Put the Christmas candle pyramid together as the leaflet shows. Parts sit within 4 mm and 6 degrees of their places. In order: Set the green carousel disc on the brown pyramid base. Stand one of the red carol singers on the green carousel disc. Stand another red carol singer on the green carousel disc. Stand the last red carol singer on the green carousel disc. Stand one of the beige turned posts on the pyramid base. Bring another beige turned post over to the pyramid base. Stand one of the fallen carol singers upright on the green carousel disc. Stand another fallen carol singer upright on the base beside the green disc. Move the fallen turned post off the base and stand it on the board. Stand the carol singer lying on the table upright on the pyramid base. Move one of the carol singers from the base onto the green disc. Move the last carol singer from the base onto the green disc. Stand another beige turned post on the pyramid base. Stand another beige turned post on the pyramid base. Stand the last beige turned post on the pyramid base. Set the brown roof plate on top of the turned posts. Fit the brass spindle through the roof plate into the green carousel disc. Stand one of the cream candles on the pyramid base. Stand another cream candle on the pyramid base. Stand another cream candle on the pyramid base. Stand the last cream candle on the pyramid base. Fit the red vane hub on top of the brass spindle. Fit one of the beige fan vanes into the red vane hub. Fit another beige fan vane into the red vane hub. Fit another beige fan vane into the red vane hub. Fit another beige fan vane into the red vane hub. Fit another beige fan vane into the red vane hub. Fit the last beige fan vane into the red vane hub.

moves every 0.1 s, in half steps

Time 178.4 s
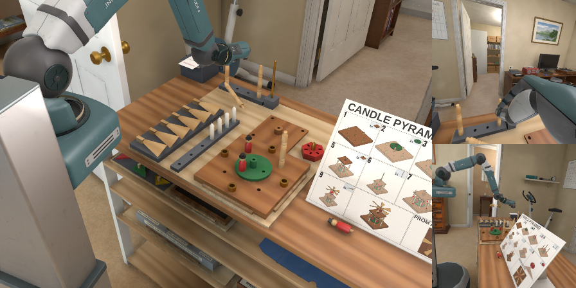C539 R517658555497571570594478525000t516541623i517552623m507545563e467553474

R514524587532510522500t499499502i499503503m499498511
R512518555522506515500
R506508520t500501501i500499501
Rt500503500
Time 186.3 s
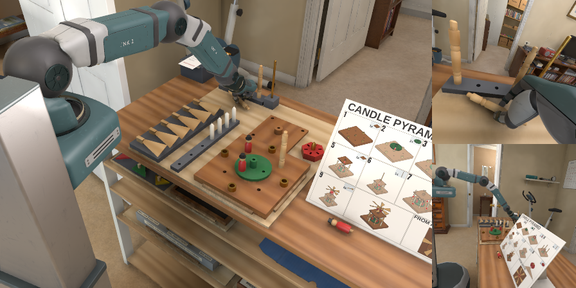C539 R523706565483592534590500544005t515532624i516558625m507545563e471597481

hold
hold
R500490497
R497482494
R496474493
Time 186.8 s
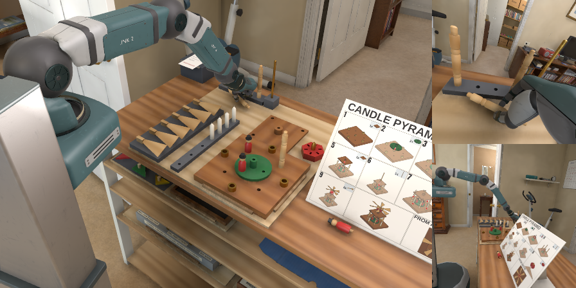C539 R523704565483592535590500544005t515532624i516558625m507545563e471594481

R493474493
R494474495
R496480496
R496488496
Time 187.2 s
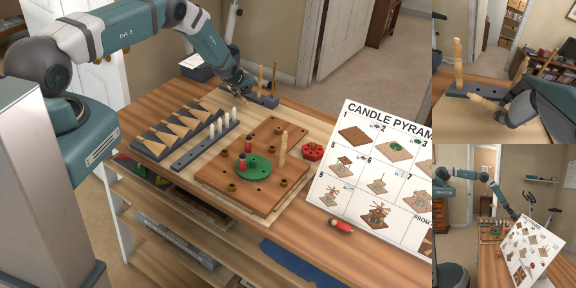C539 R522699564483592535590500544005t515532624i516558625m507545563e471588481

R499494499
R499498499
hold
hold
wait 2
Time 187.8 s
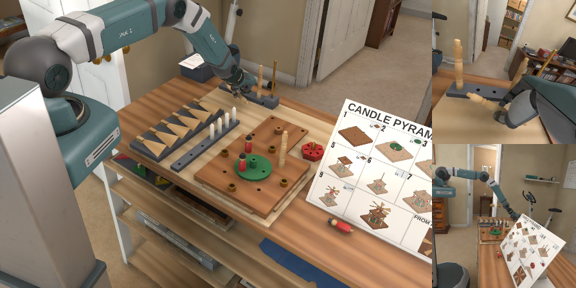C539 R522698563483592535590500544005t515532624i516558625m507545563e471587481

R500496500498494496500
R499494501497490492500
R499490501497484486500
R499488501495482482500
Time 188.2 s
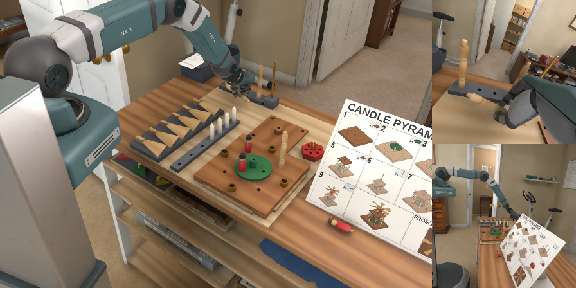C539 R522697563487594531586495551005t515532624i516558625m507545563e471586482

R497486503494478480500
R497486503492476479500
R497484503491474475500
R494482503491472472500
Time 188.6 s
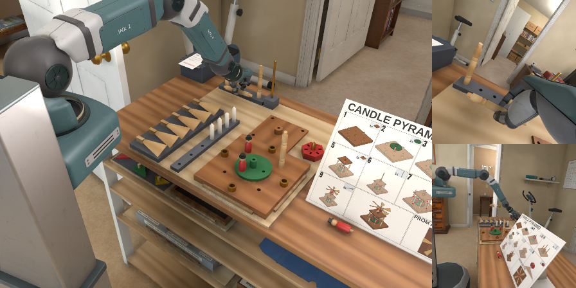C539 R522694564498597524574485566005t515532624i516558625m507545563e470583482

R493480502491470469500
R493480502491470469500
R494480503489470468500
R494480503489468465500
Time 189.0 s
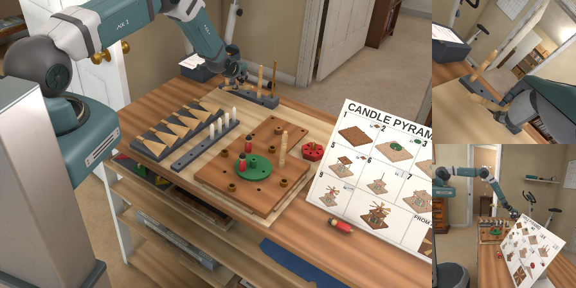C539 R521690564516597519553476581005t515532624i516558625m507545563e469579482

R493478502488468464500
R493478502488468461500
R493478502488468461500
R493480502488470461500
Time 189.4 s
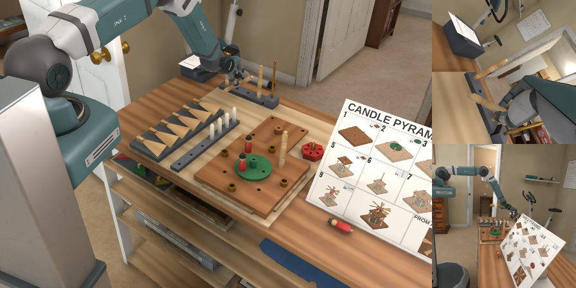C539 R521685564539591516525472593005t516532624i516558625m507545563e467575483

R493482499488472461500
R493486499488472461500
R494488500486474459500
R494490500488474461500
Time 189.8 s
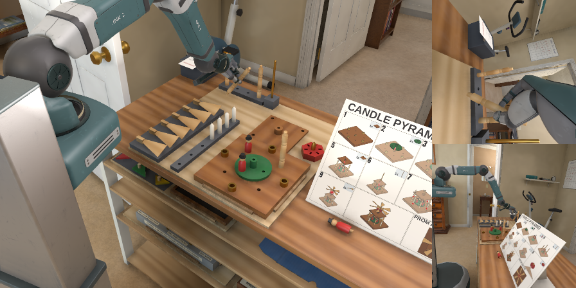C539 R521682564560578518499478598005t516532624i516558625m507545563e465573483

R497492503489476462500
R499494504488478464500
R503496508488480466500
R506498514489482468500
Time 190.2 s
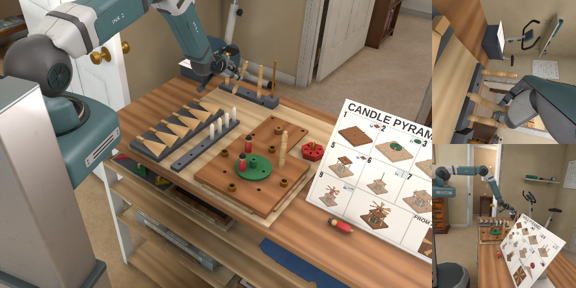C539 R521680566575562523480489597005t516532624i516558625m507545563e464574484

R509500517492486471500
R512502519494488475500
R513500524494490478500
R515502525494490480500
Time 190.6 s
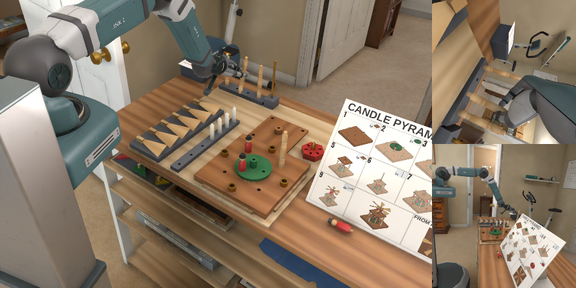C539 R524680570583549527470498595005t516532624i516558625m507545563e464578485

R515500525497494486500
R515502525498496493500
R515500525
R513504521
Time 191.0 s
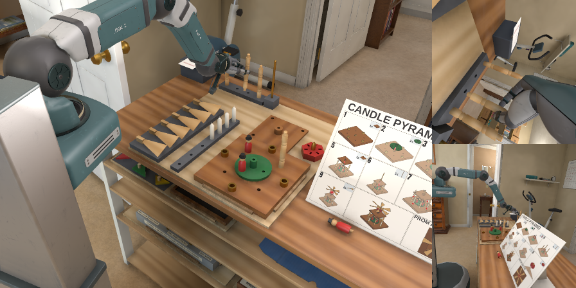C539 R527680575585546528468501595005t516532624i516558625m507545563e464584486

R512508519500500500500
R510512515
R506512511
R504508507
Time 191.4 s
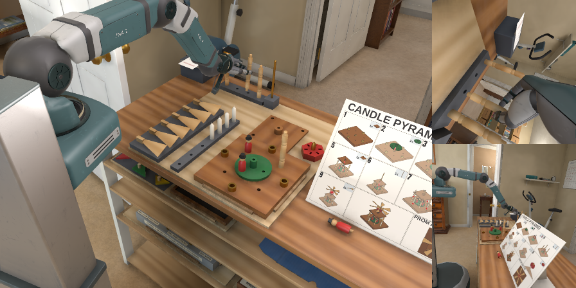C539 R529682578585546528468502595005t516532624i516558625m507545563e465589486

R502504504
hold
R499502501
hold
